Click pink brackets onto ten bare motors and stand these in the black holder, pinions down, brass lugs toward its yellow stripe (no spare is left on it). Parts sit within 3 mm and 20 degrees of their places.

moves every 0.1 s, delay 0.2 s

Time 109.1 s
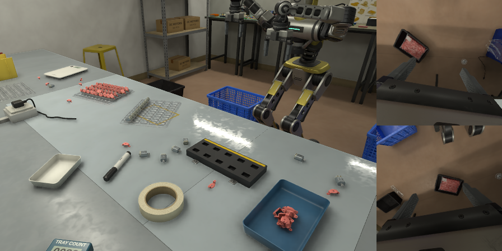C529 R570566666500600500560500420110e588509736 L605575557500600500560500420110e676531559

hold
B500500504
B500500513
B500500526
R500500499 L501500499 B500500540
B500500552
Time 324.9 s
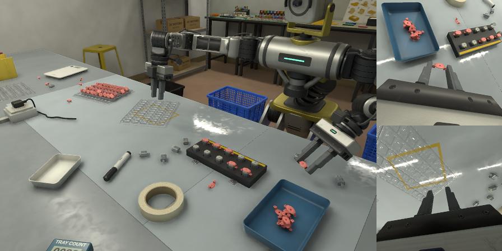C529 R468593481488598487573500432031e496553555 L576605386427566484476497597034e688559389

L503523506496502505500
L501520502
L500513500
L500508499
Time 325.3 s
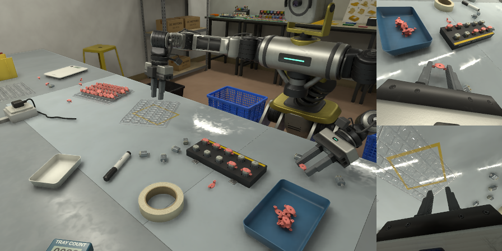C529 R468593481488598487573500432031e496553555 L578613390420557483480501598034e691561392

hold
hold
hold
hold
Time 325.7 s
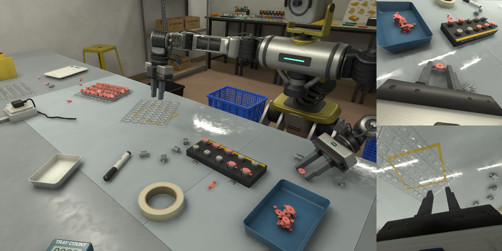C529 R468593481488598487573500432031e496553555 L578615390420557483480501598034e690562391

hold
hold
L499499500
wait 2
L500500499500500500510
L500500500500500500508
hold
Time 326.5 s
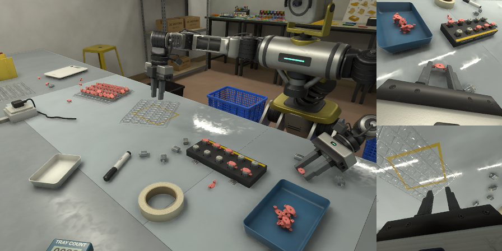C529 R468593481488598487573500432031e496553555 L578615390420557483480501598039e690562391

hold
hold
L500499500
L500496500
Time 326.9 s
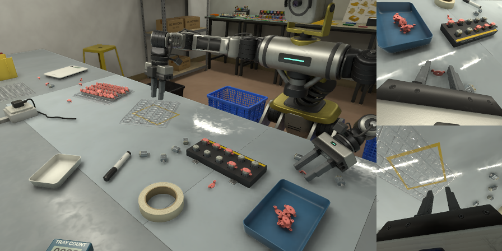C529 R468593481488598487573500432031e496553555 L578615390420557483480501598042e690562391

L500493499501500496500
L500492499502500490488
L500493499504500482500
L501496500506500473500e467492479
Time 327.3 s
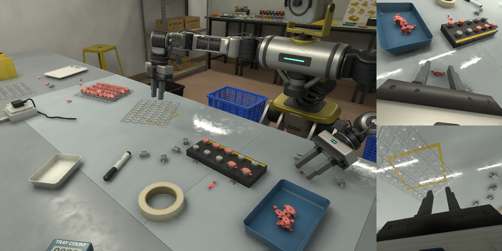C529 R468593481488598487573500432031e496553555 L578612390424563484480501598040e689561390

L501499501507500467500e453488473
L501500501508500464500
L502500501508500464500
L502499501507500466500
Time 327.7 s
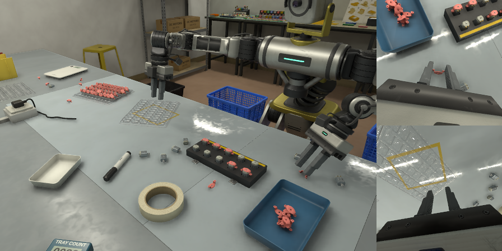C529 R468593481488598487573500432031e496553555 L578611390459591491481501598030e671557381

L502499501506500473500
L501499501504500482500
L501500501502500491500
hold
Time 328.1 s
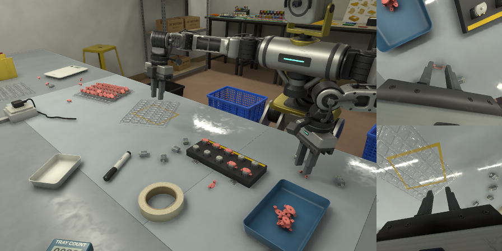C529 R468593481488598487573500432031e496553555 L578611390497600500481499598030e651553377

L501500500500500499500
hold
hold
L501501499498499507500
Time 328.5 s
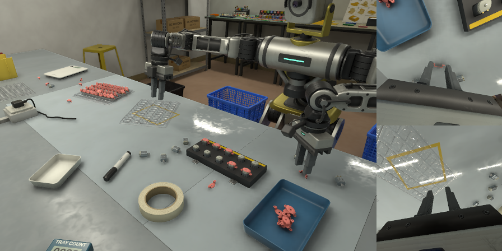C529 R468593481488598487573500432031e496553555 L579611390500600501481500598030e649553376

L502503500496498515500
L505504501493496525500
L506505501492495532500
L505505501493496532500
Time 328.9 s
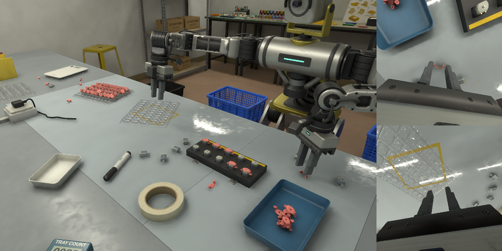C529 R468593481488598487573500432031e496553555 L580612390480598494478501598030e661555378

L503506501494497526500
L500507501497498516500
L498507500
L498505499
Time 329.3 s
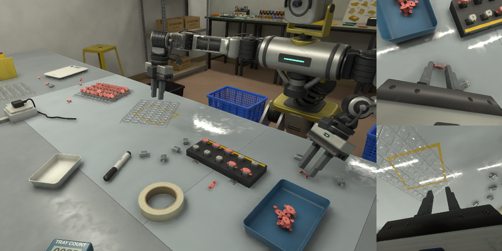C529 R468593481488598487573500432031e496553555 L581614391446583485473500596030e681560385

L499502500500500500470
L500500500
hold
hold
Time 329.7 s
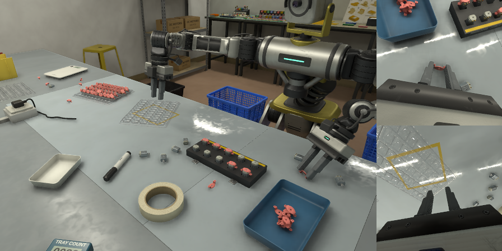C529 R468593481488598487573500432031e496553555 L581616391445582485473500596023e681560385

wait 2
L500498500
L500494500
L500486500
L499478500500499500500
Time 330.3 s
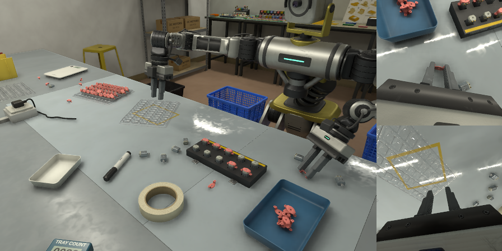C529 R468593481488598487573500432031e496553555 L581615391445582485473500596023e681560385

L494475501504492501500
L488478502510484502500
L480486503517472503500e472495487
L474493503522461504500e462495484
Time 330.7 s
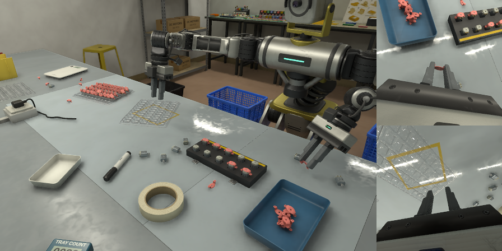C529 R468593481488598487573500432031e496553555 L578605391446583484462493592023e678558384

L470497504524455505500
L469499505525453506500
L469499505524453507500
L469499505524452508500
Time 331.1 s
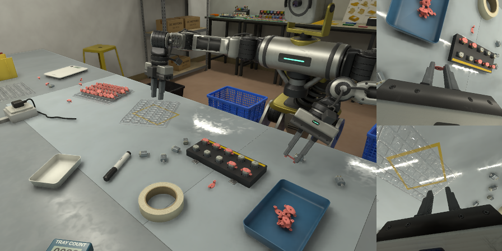C529 R468593481488598487573500432031e496553555 L566603393451585481419464546023e660557378

L469498505523451508500
L469499505522451508500
L469499504521451509500e458506503
L469499504521451510500e459505506
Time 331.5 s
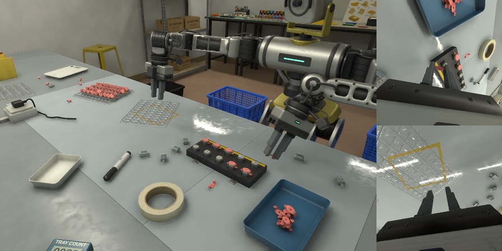C529 R468593481488598487573500432031e496553555 L553602395457587477418451469023e641561377

L468498505520451511500
L469499505520450511500
L469499504519450511500
L469499505518450511500
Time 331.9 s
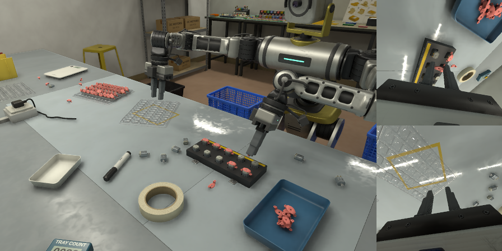C529 R468593481488598487573500432031e496553555 L539602397462589474470461413023e624564380

L468498505517450512500
L470500505516451512500e465505519
L474503504513457511500
L478506503510465509500
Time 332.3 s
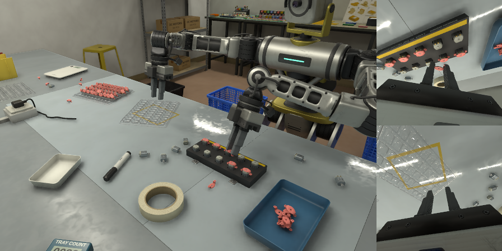C529 R468593481488598487573500432031e496553555 L526602399468590471543486411023e608568387

L486511502506478506500
L494513501503489503500
L499511500
L500507500
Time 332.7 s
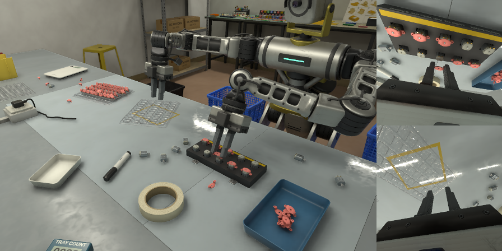C529 R468593481488598487573500432031e496553555 L519606400471590469573500431023e602571392

L500503500500500500500
hold
hold
hold
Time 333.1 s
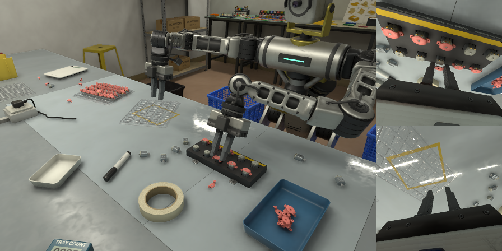C529 R468593481488598487573500432031e496553555 L519608400471591469573500432023e602572393

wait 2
L501499501
L503499503
L504500504
L504501504
L504501503
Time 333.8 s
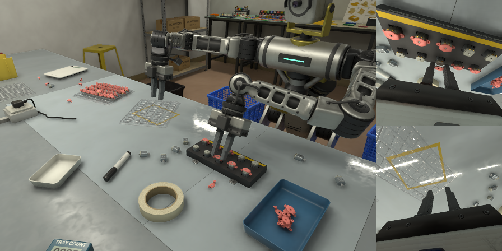C529 R468593481488598487573500432031e496553555 L520607401471591469573500432023e602572392

L502503502
L501504501
L500504500
L500503500
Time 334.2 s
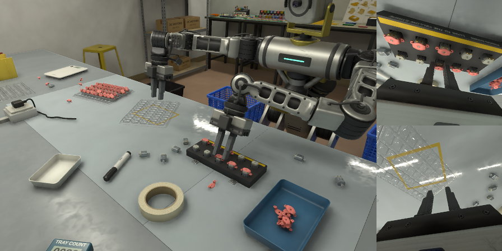C529 R468593481488598487573500432031e496553555 L521608402471591469573500432023e603573392

hold
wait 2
L499505500
L499507499
L499511499
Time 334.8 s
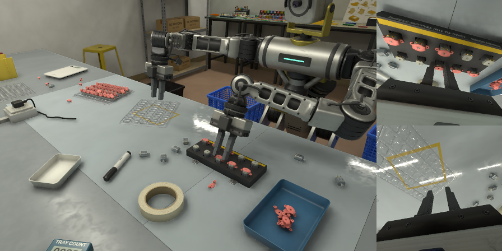C529 R468593481488598487573500432031e496553555 L521609402471590469573500432023e603573392

L498515498
L498518498
L498519497
hold
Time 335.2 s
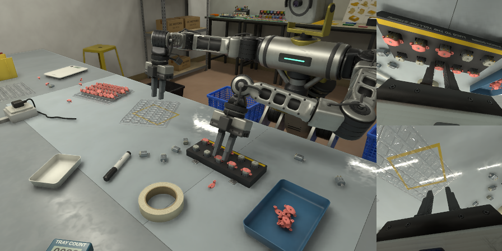C529 R468592481488598487573500432031e496553555 L521609402470590468573500432023e603574392

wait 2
L498517498
L499514498
L499509499
L500504499
L500499500
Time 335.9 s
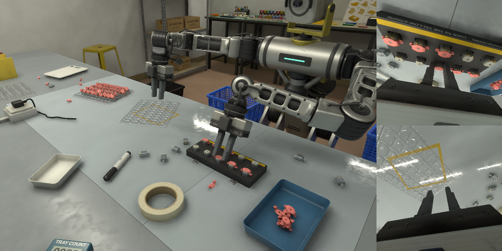C529 R468593481488598487573500432031e496553555 L521609402470590468573500432023e603574392

L500496500
L500494500
L500494500
hold
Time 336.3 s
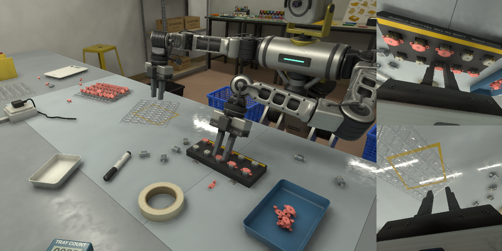C529 R468593481488598487573500432031e496553555 L521608402471591469573500432023e603573392

hold
hold
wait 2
L500502500
L500504500
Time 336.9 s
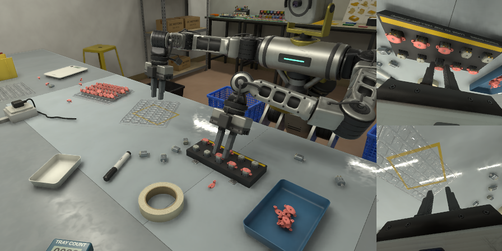C529 R468593481488598487573500432031e496553555 L521607402471591469573500432023e602573392

L500505500
L501504500
hold
L500501500
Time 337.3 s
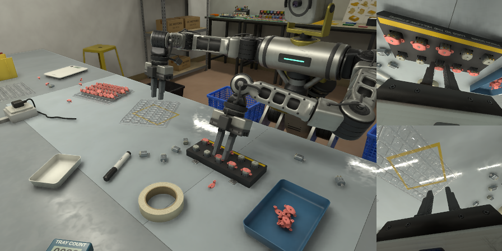C529 R468593481488598487573500432031e496553555 L521609402471591469573500432023e603574392

hold
hold
L500500500500500500510
L500500500500500500508
hold
